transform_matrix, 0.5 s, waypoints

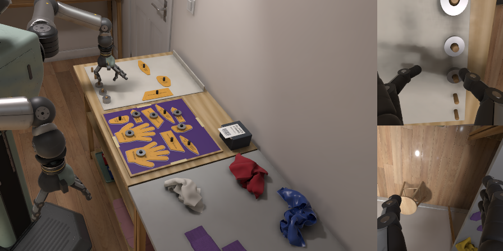R 490 -301 339, 0 0 -100, 50 87 0, 126, tips 0 -75 145, 23 74 147, 0 74 147, -23 74 147. L 84 678 84, 0 -1 -100, -83 -56 0, 61, tips 0 40 145, 23 -103 129, 0 -39 146, -23 -100 131. Base. Camera 972 -829 1197, -20 75 -63, 94 33 10
right matrix: -0.867 0.498 -0.003 0.490 0.498 0.867 0.000 -0.301 0.002 -0.002 -1.000 0.339; gripper: 0.126; thumb: 0.000 -0.075 0.145; index: 0.023 0.074 0.147; middle: 0.000 0.074 0.147; ring: -0.023 0.074 0.147
left matrix: 0.555 -0.832 0.003 0.084 -0.832 -0.555 -0.009 0.678 0.009 0.003 -1.000 0.084; gripper: 0.061; thumb: 0.000 0.040 0.145; index: 0.023 -0.103 0.129; middle: 0.000 -0.039 0.146; ring: -0.023 -0.100 0.131
base: 0.000 0.000 0.000

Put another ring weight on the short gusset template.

right matrix: -0.867 0.498 -0.003 0.491 0.498 0.867 -0.001 -0.300 0.002 -0.002 -1.000 0.339
left matrix: 0.552 -0.834 -0.004 0.019 -0.834 -0.552 -0.006 0.696 0.003 0.006 -1.000 0.061; thumb: 0.000 0.041 0.145; index: 0.023 -0.102 0.130; ring: -0.023 -0.104 0.128
